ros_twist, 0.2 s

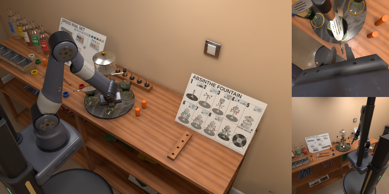R 396 -85 148, 27 32 -91, 75 -66 0, 30. Base. Camera -373 -870 1290, 58 41 -71, 58 -82 0

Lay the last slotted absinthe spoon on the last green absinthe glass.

twist: {linear: {x: -0.024, y: 0.128, z: 0.103}, angular: {x: -0.07, y: 0.02, z: 0.38}}
gripper: {position: 0.030}
cmd_vel: {linear: {x: 0.000, y: 0.000}, angular: {z: 0.00}}
